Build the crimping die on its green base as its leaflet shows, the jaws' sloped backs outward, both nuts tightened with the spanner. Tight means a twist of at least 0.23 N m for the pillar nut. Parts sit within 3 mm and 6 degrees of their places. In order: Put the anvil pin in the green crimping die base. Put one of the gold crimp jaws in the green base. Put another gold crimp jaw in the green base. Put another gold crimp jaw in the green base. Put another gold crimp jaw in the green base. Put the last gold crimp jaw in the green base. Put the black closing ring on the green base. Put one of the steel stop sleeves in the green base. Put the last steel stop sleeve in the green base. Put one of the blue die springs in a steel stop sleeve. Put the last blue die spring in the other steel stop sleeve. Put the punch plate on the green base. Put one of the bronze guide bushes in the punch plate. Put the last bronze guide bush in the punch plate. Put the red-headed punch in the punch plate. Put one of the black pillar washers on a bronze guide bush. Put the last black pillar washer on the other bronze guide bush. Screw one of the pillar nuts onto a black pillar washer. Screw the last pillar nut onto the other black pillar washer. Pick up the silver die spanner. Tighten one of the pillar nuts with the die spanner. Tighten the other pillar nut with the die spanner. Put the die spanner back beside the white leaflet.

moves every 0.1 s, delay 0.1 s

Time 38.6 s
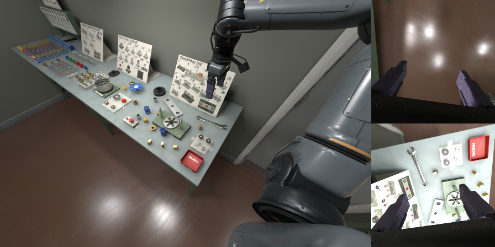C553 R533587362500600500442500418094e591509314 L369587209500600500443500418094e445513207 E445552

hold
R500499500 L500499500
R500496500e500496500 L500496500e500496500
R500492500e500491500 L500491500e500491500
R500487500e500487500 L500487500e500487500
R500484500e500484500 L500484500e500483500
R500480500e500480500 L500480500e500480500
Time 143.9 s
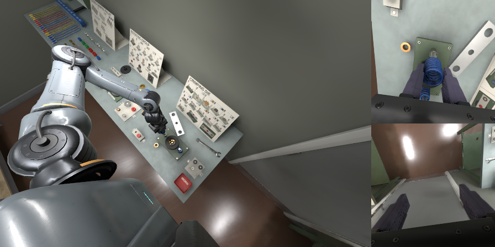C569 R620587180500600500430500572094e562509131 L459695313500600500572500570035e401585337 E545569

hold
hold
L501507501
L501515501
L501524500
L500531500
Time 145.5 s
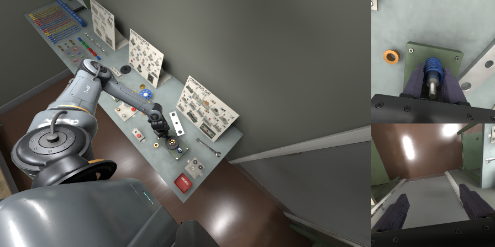C569 R620587180500600500430500572094e562509131 L460721313500600500572500570035e410599336 E545569

hold
hold
L500500500500500500510
L500500500500500500508
hold
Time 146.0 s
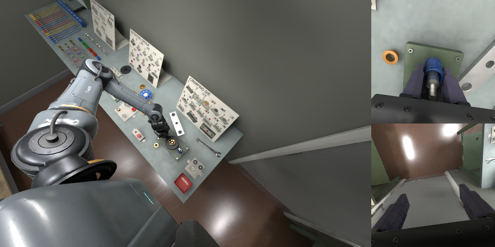C569 R620587180500600500430500572094e562509131 L460722313500600500572500570035e411599336 E545569

hold
L500499500
L500492500
L500483501
L500473501
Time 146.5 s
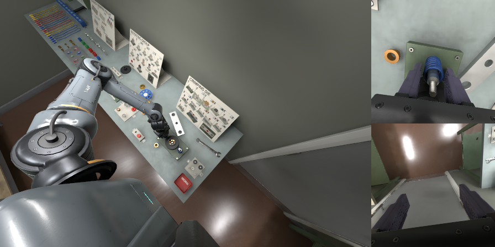C569 R620587180500600500430500572094e562509131 L460719313500600500572500570043e410598336 E545569

L501466502500501500511
L507467510500504500500
L516473520500509500525
L523489529500513501500
L526506535500515501526e527501508
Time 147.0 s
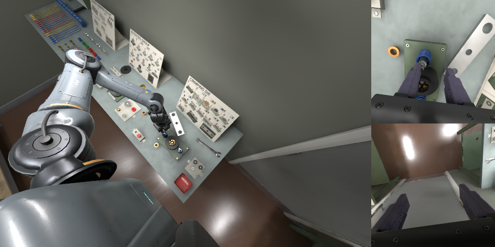C569 R620587180500600500430500572094e562509131 L465704319501600500578499562051e406590337 E545569

L526521533500515500500e531506507
L522530530500513500500
L520535526500512500500
L518534524500511500500
L512527517500508500500
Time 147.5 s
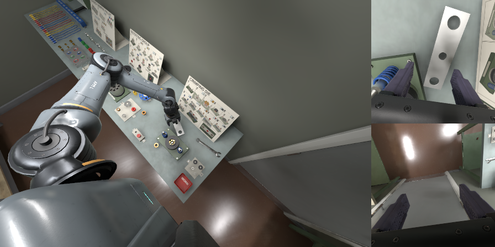C569 R620587180500600500430500572094e562509131 L478718336500600500592500540070e423595340 E545569

L506518509
L502509503501501500500
L501503501
hold
hold
